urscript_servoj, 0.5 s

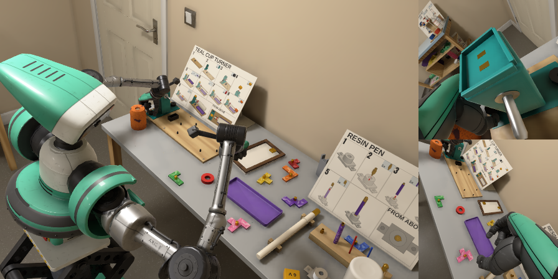R joints 110 89 -64 119 110 -85 1, 395 -299 308, 0 -1 -100, 82 58 0, 23, tips 15 21 124, 15 73 125, 6 43 74, -10 41 66, -21 39 60. L joints 103 34 -116 52 75 -90 115, 624 413 32, -2 -2 -100, 11 -99 2, 17, tips 16 -23 124, 16 -67 125, 6 -44 69, -10 -42 62, -21 -40 56. Torso joints 224. Base. Camera -265 -871 1068, 57 56 -61, 73 -68 6
servoj([1.9223, 1.5454, -1.1169, 2.0825, 1.9147, -1.4847, 0.0191]) # right
rq_move(195) # right
set_thumb([0.015, 0.021, 0.124]) # right
set_index([0.015, 0.073, 0.125]) # right
set_middle([0.006, 0.043, 0.074]) # right
set_ring([-0.010, 0.041, 0.066]) # right
set_little([-0.021, 0.039, 0.060]) # right
servoj([1.7994, 0.6004, -2.0170, 0.9133, 1.3022, -1.5724, 2.0142]) # left
rq_move(210) # left
set_thumb([0.016, -0.023, 0.124]) # left
set_index([0.016, -0.067, 0.125]) # left
set_middle([0.006, -0.044, 0.069]) # left
set_ring([-0.010, -0.042, 0.062]) # left
set_little([-0.021, -0.040, 0.056]) # left
set_torso([0.224])
set_base([0.000, 0.000, 0.0000])

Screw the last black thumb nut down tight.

set_thumb([0.015, 0.021, 0.125]) # right
set_little([-0.022, 0.039, 0.059]) # right
servoj([1.7998, 0.6006, -2.0169, 0.9141, 1.3021, -1.5723, 2.0144]) # left
rq_move(255) # left
set_thumb([0.014, -0.044, 0.120]) # left
set_index([0.019, -0.045, 0.119]) # left
set_middle([0.006, -0.045, 0.068]) # left
set_ring([-0.010, -0.042, 0.061]) # left
set_base([0.000, 0.000, -0.0002])
